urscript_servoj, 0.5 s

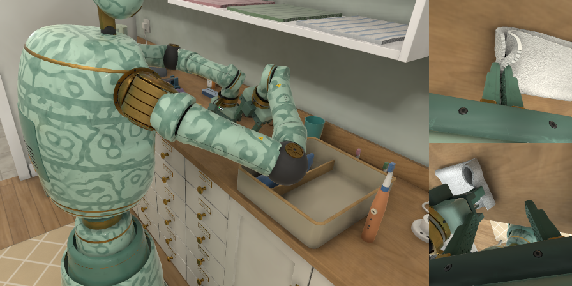R joints 68 52 -52 118 -116 100 28, 440 -150 134, -1 51 -86, 2 -86 -51, 67. L joints 91 1 -90 86 122 -121 132, 440 -37 54, -2 14 -99, -9 99 15, 4. Torso joints 276. Base. Camera -200 -855 600, 52 70 -49, 81 -58 3
servoj([1.1918, 0.9060, -0.9071, 2.0599, -2.0212, 1.7393, 0.4823]) # right
rq_move(99) # right
servoj([1.5822, 0.0148, -1.5702, 1.5027, 2.1346, -2.1067, 2.3009]) # left
rq_move(245) # left
set_torso([0.276])
set_base([0.000, 0.000, 0.0000])

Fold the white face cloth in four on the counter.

servoj([1.1893, 0.9126, -0.8905, 2.0648, -1.9965, 1.7322, 0.4752]) # right
rq_move(92) # right
servoj([1.6035, -0.0264, -1.6147, 1.4581, 2.1788, -2.1374, 2.3251]) # left
rq_move(255) # left
